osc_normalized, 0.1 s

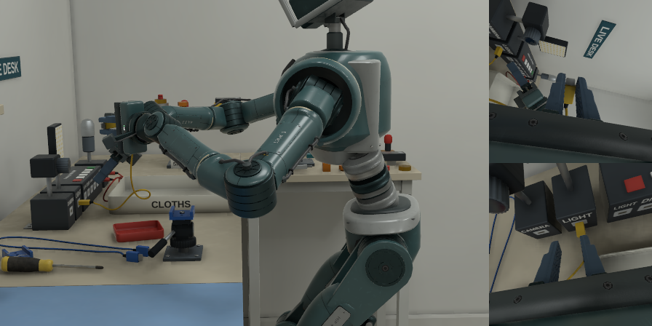R 623 22 107, 63 24 -74, 23 -97 -11, 29. L 530 192 265, 83 -55 -5, 4 -2 100, 16. Base. Camera -89 1674 466, 19 -96 -18, -98 -19 -2

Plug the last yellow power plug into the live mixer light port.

[-0.037, 0.037, 0.065, 0.142, 0.099, 0.040, 0.48, 0.000, 0.000, 0.000, 0.000, 0.000, 0.000, 1.00, 0.000, 0.000, 0.000]
